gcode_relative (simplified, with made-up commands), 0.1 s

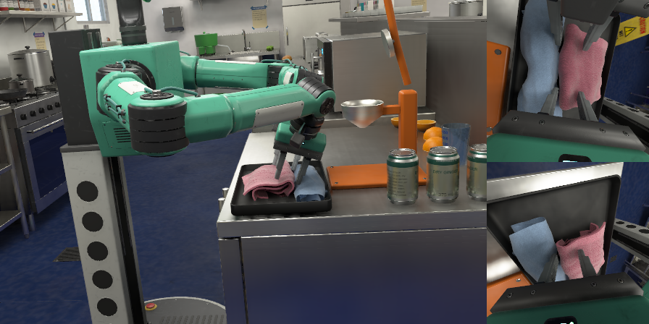R 474 -313 54, -32 26 -91, -95 -1 32, 40. L 465 -210 56, -32 -27 -91, -94 -1 33, 38. Base. Camera 490 -1461 408, -10 96 -26, 99 8 -8

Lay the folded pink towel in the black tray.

T1 G91 G1 X-0.8 Y-0.8 Z12.1 A0.0 B-2.6 C0.0 S54.3
T2 G91 G1 X-1.1 Y0.7 Z11.5 A0.1 B-2.4 C-0.3 S54.3
